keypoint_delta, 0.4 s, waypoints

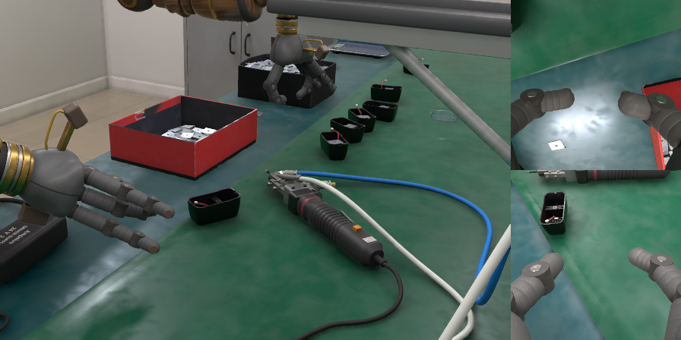R -149 343 699, 76 44 48, 53 0 -85, 56, tips 0 -38 145, 23 100 131, 0 36 147, -23 101 131. L 87 359 1224, 7 100 2, -76 6 -65, 34, tips 0 27 129, 23 -103 129, 0 -25 131, -23 -101 130. Camera 447, 1 39 92, 100 -3 0

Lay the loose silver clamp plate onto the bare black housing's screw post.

R500500500498500504502500496t500500500i500502498m500501499r500502498 L496504561498500514506500484t500499500i500501500m500500500r500499499
